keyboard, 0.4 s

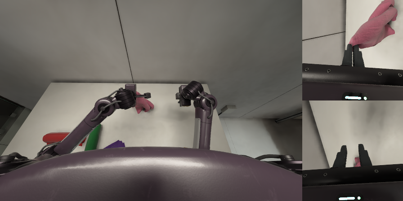R 182 557 354, 0 93 37, 1 37 -93, 26. L -100 501 362, 1 74 68, -3 68 -74, 2. Base. Head 0 58. Camera 1641, 0 85 53, 100 0 0

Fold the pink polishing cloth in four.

L> d2 r13 w3 i3 e9 j4
